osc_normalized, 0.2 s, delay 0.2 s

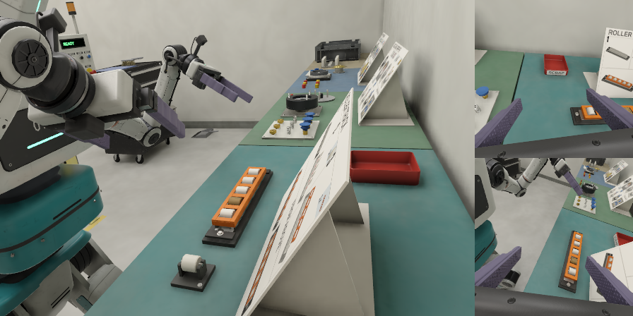R 375 -24 246, -8 80 -59, 98 16 9, 128. L 409 461 200, 84 -17 -51, -4 -97 25, 128. Base. Camera 695 -478 402, -30 88 -37, 95 28 -10

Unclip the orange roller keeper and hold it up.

[0.016, 0.032, -0.024, -0.017, 0.009, -0.014, -0.37, 0.015, -0.026, -0.020, 0.000, 0.000, 0.000, -0.37, 0.000, 0.000, 0.000]
